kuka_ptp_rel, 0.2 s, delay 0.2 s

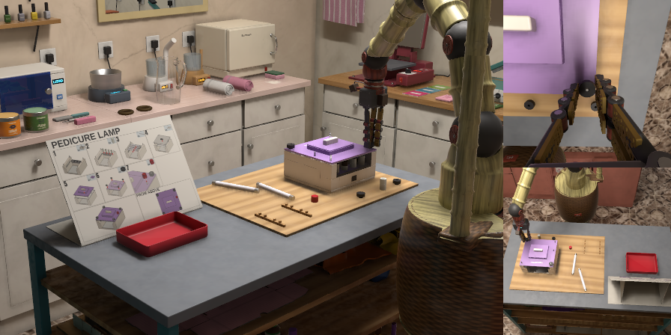R joints 35 21 29 80 0 49 149, 544 -359 142, 1 0 -100, -7 -100 0, 25. Torso joints 264. Base. Camera -692 1731 844, 61 -73 -31, -77 -64 0

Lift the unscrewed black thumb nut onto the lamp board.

PTP_REL {A1 -0.04, A2 0.00, A3 0.01, A4 -0.01, A5 -0.08, A6 0.01, A7 -20.91}
GRIP(18.3)
